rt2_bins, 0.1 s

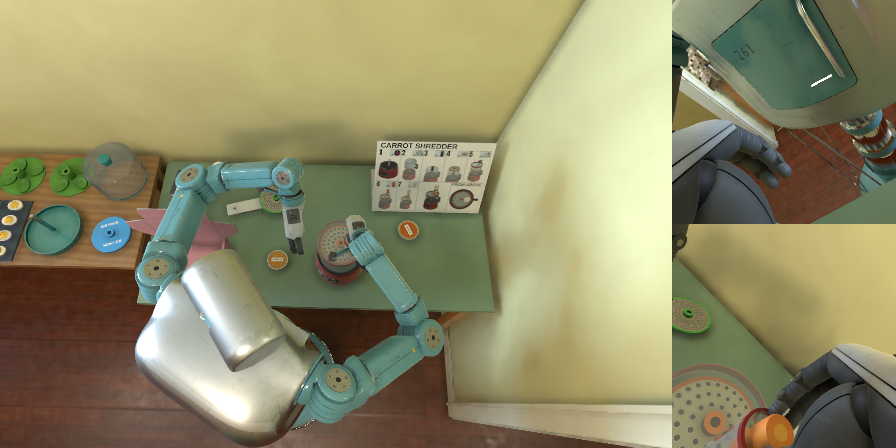R 441 -66 321, 0 2 -100, 82 57 0, 26, tips 15 24 124, 21 65 125, 4 65 125. L 344 77 344, 1 0 -100, 74 67 0, 66, tips 15 -6 125, 21 -87 126, 4 -87 125. Base. Camera 27 -257 1468, 34 21 -92, 52 -85 0

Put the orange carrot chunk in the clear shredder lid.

0 128 128 130 128 128 128 178 128 128 128 128 129 128 128 129 128 133 140 124 128 128 142 78 128 128 128 128 128 128 128 128 128 128 128 128
